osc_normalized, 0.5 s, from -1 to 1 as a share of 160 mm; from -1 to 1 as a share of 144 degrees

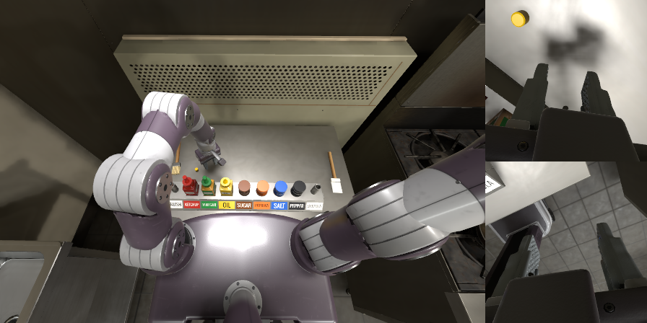R 167 -458 1070, 0 0 -100, -26 -97 0, 62. L 432 150 929, 2 6 -100, 57 -82 -4, 37. Base. Head 0 60. Camera 9 -2 1688, 50 0 -87, 0 -100 0

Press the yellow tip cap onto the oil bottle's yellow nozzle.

[0.000, 0.002, 0.001, 0.000, 0.000, 0.000, -0.32, -0.048, 0.379, -0.068, -0.024, 0.007, 0.007, 0.21, 0.000, 0.000, 0.000, 0.000, 0.000]
